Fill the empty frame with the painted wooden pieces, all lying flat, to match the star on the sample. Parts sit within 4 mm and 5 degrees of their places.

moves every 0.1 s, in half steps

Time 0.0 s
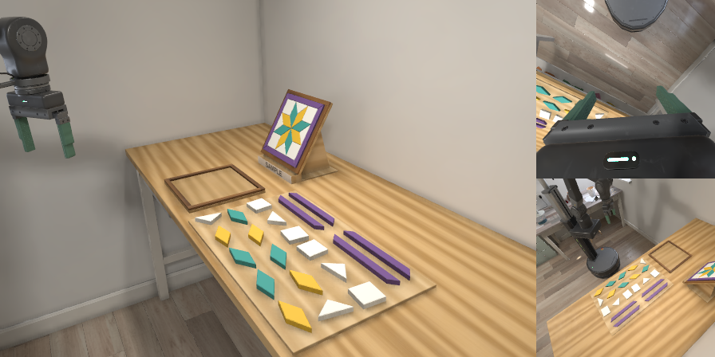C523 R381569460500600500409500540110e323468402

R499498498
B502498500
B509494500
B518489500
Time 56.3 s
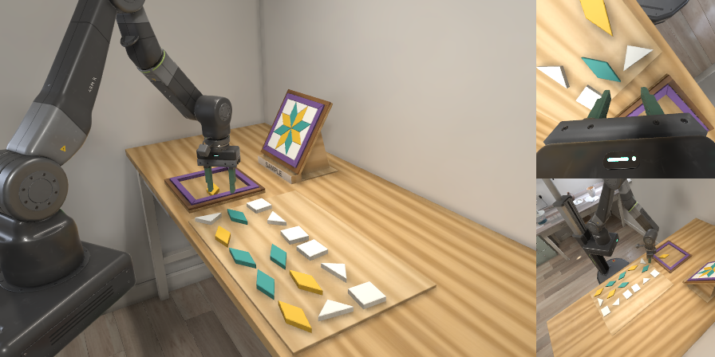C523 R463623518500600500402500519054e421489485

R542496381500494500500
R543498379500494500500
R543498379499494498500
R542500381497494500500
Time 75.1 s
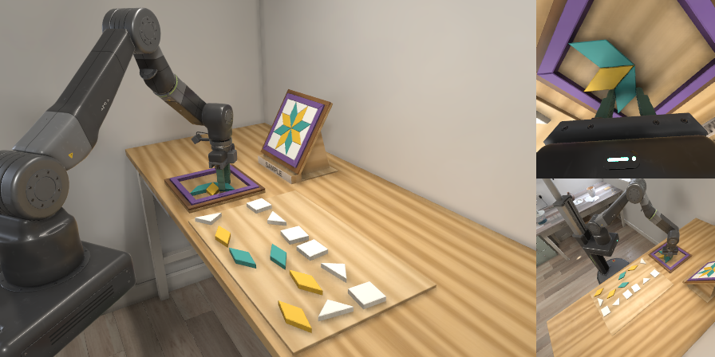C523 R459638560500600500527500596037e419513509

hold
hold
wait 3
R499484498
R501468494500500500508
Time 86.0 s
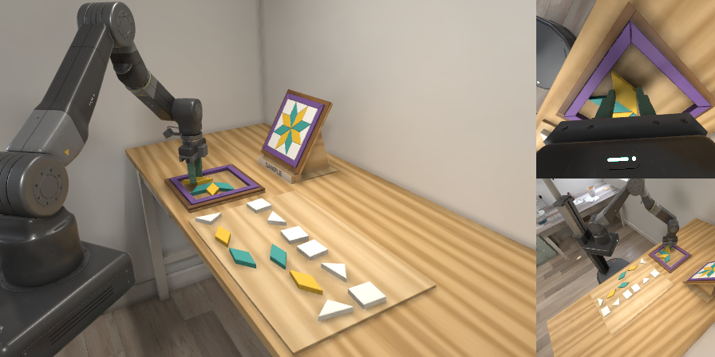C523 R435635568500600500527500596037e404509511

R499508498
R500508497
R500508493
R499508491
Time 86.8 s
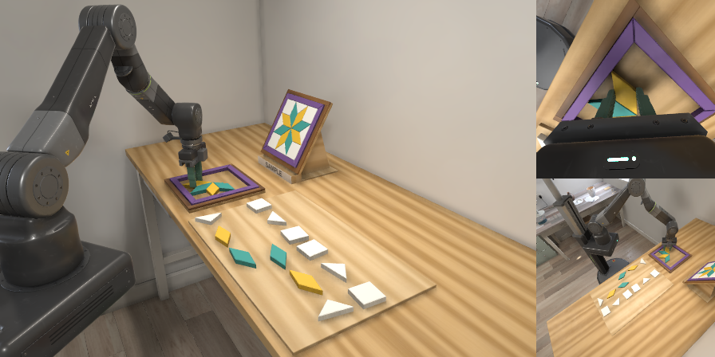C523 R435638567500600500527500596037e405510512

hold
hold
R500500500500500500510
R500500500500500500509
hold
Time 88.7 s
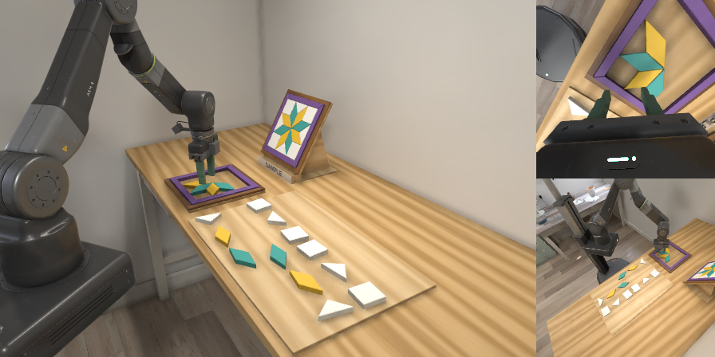C523 R450624542500600501531499595054e413494495

R564492391497504500500
R566496393500504500500
R566498393500504500500
R566498393499504498500
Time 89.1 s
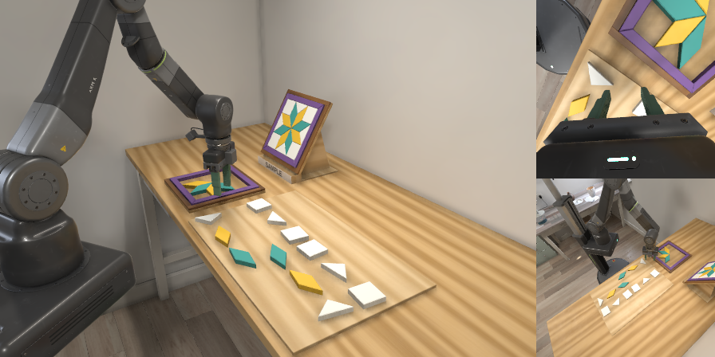C523 R464623519500600501534499594054e422489484

R566498393499504498500
R566498393499504498500
R564500391497504500500
R564500391497504500500
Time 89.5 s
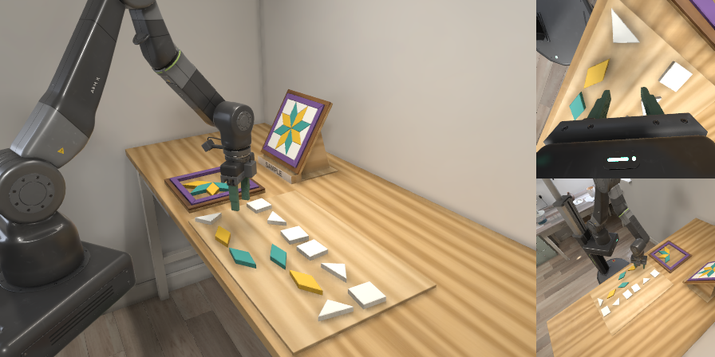C523 R479623495500600500536500593054e432487473

R566498393500504500500
R564498394500504500500
R564498394499504498500
R566500393499504498500
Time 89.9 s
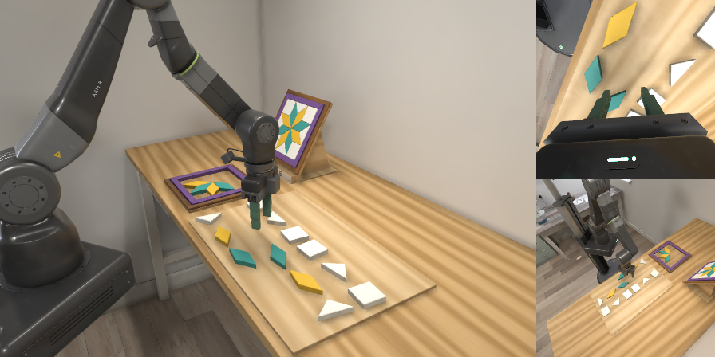C523 R493623472500600501539500592054e442488460

R566502393499504498500
R564508394499504498500
R562514395499504498500
R555518406499504498500
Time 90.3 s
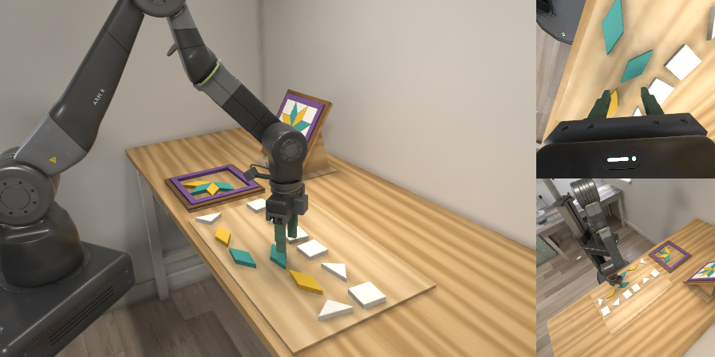C523 R508625448500600501542499591054e453491448

R547522421497504500500
R533526444
R521528465500502500500
R508524484
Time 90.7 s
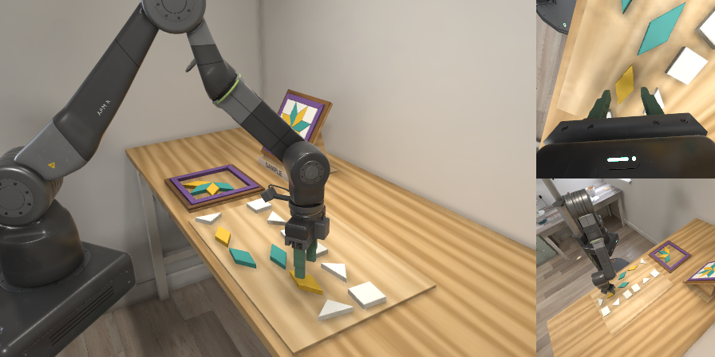C523 R516631435499600500544500590054e461498441

R502516496
R497510500499500498500
R497504500
hold
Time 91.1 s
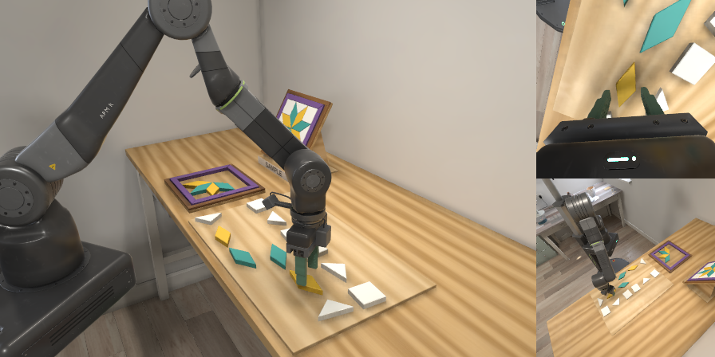C523 R516634434500600500544500590054e462499441

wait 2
R498500501
hold
R497498502
hold
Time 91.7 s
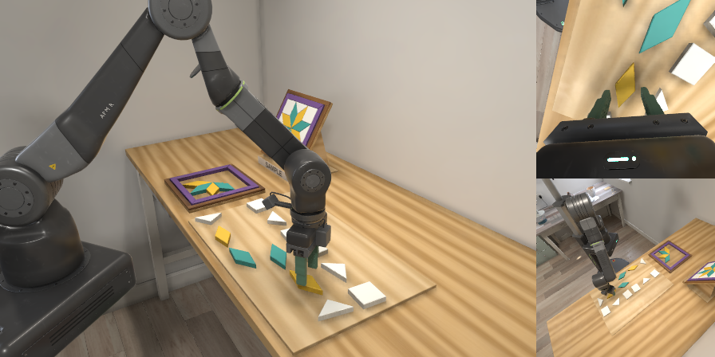C523 R516634435500600500544500590054e462499441

R497498500
hold
R499500498
R497510500
R497520500
R497520500
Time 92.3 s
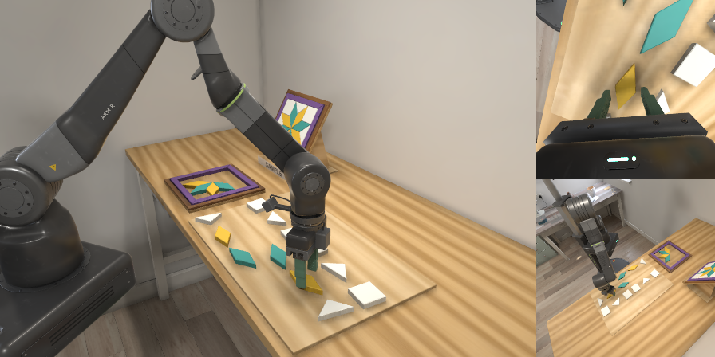C523 R516636435500600500544500590054e464501441

R498512501500500500460
R498502501500500500460
R497498500500500500460
R497498500
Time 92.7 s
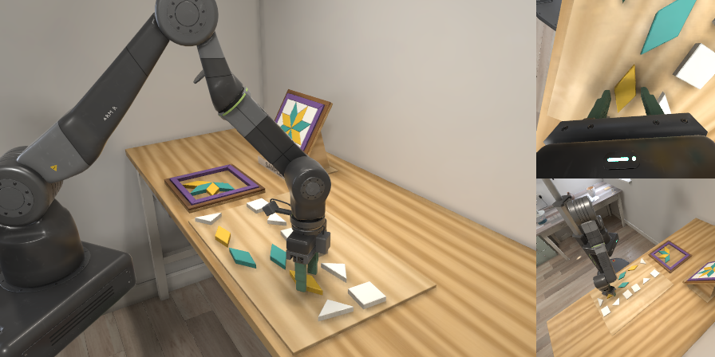C523 R516638435500600500544500590048e465502441

R497500500500500500460
R498500501500500500490
R500498500500500500490
R499498498502500499490
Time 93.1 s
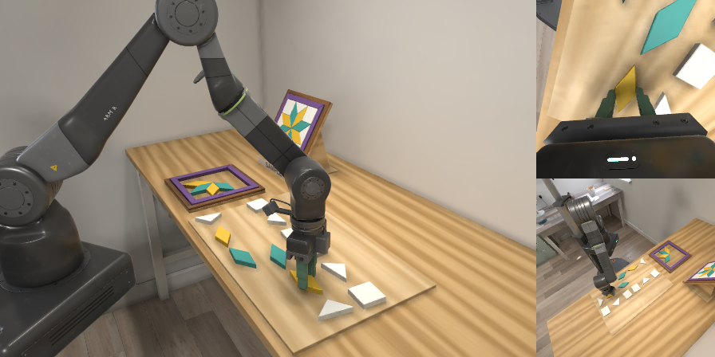C523 R516638435500600500544500590037e465502442

R497500500
hold
hold
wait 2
R497480500
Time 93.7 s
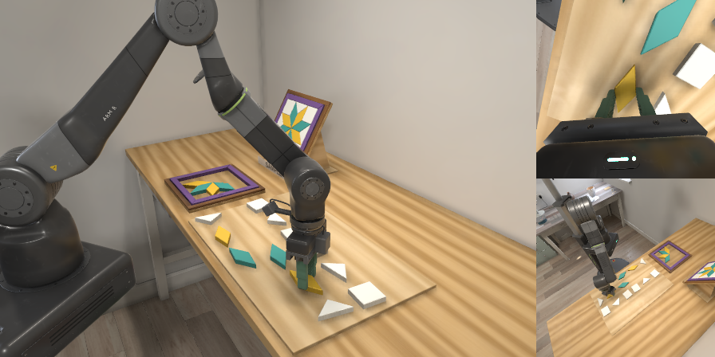C523 R516638435500600500544500590037e465502441

R497460502
R491456519500496500500
R481466539498490501500
R473472564500484500500
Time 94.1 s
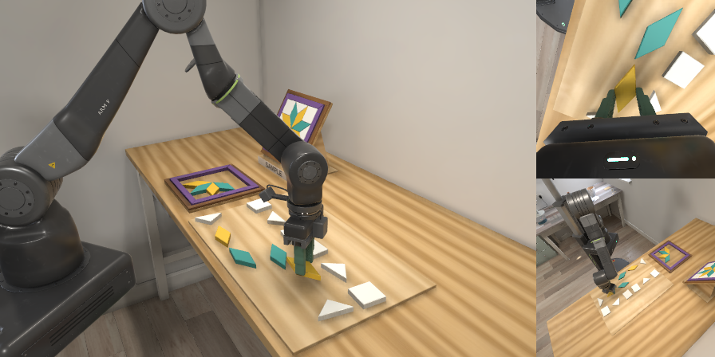C523 R514630439500600500541500591037e459496443

R464474586500480500500
R457480601500480500500
R453486606500480500500
R454492607500478500500
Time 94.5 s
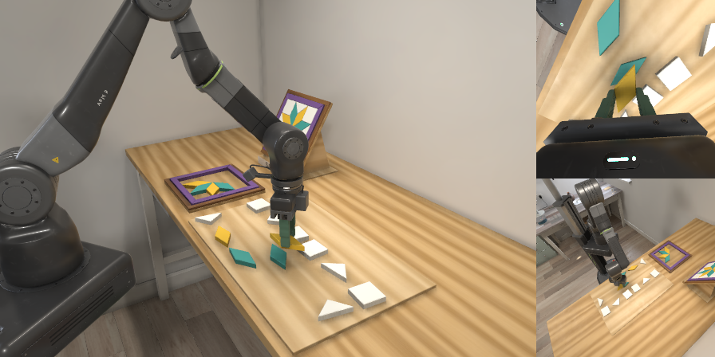C523 R505626460500600499527500596037e451492455

R453496609501478502500
R453498609503478500500
R454498610502480499500
R453498609500480500500
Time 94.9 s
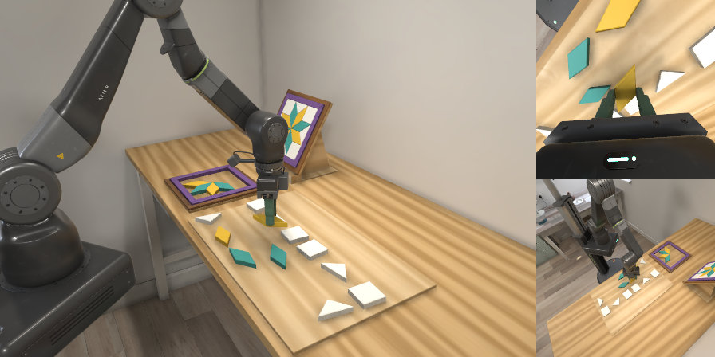C523 R496625484500600500511500599037e443492468

R453500609501478502500
R454500607503478500500
R454498607502480499500
R453496609500480500500
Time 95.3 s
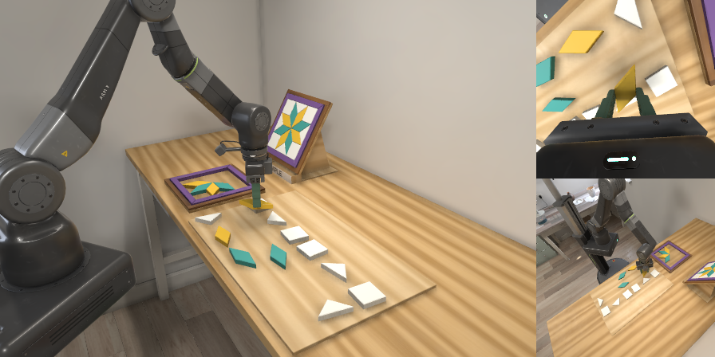C523 R487626505500600500496500600037e436494480

R453498609501478502500
R454500607503478500500
R454498607502480499500
R453498609500480500500
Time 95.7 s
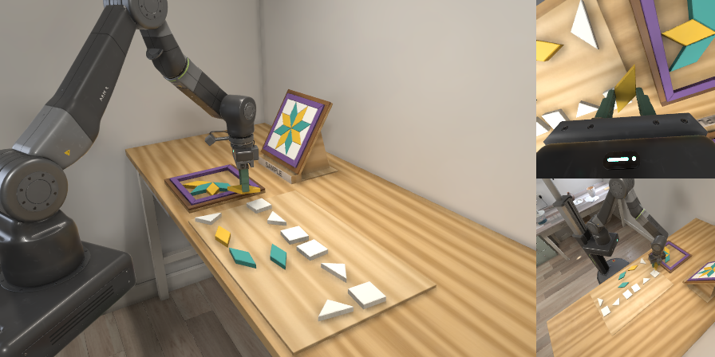C523 R476625533500600500478500598037e428499491

R453500609500478500500
R454504607501478502500
R456506606503480500500
R461510595502480499500
